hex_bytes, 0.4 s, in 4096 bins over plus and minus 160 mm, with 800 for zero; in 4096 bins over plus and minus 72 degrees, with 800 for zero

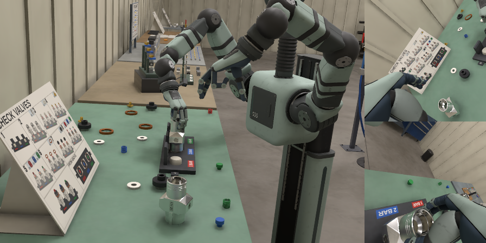R 9 435 1393, -1 100 1, 48 1 -88, 42, tips 13 6 105, 20 61 105, 5 59 106, -8 36 47. L 111 234 1003, 1 100 0, 99 -1 -17, 81, tips 13 11 103, 20 -89 104, 5 -89 105, -9 -34 57. Base. Camera 547, 2 29 96, 100 -5 0

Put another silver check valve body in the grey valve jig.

8017F68048008008007557F970181981188F81C80487C82A8008008007556B49B87FF80483727580178880C7FE87880D80687180080C8017EA800800800
